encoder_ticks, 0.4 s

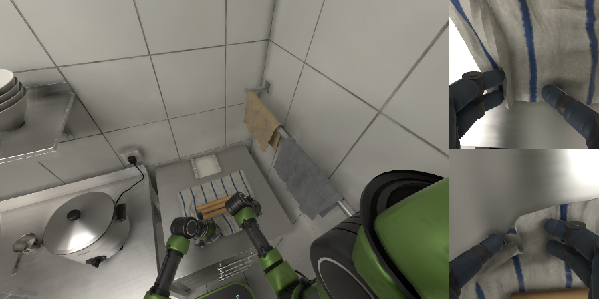R joints -7 -11 102 -40 -96 -85, 387 -252 290, 0 0 -100, 0 100 0, 41, tips 0 -30 145, 12 28 147, -12 29 146. L joints -34 -5 96 35 -70 117, 370 -42 290, 1 0 -100, -1 -100 0, 36, tips 0 26 144, 12 -27 146, -12 -27 146. Torso joints 766. Base. Head -20 48. Camera 106 -27 1183, 63 -23 -74, -34 -94 0
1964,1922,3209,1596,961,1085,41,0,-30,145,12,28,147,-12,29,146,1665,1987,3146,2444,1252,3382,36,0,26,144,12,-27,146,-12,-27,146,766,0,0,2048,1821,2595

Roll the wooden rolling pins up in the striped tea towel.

1964,1922,3208,1596,961,1085,45,0,-32,145,12,30,146,-12,29,147,1665,1987,3146,2445,1253,3381,43,0,31,146,12,-30,147,-12,-30,147,766,0,0,2048,1821,2595
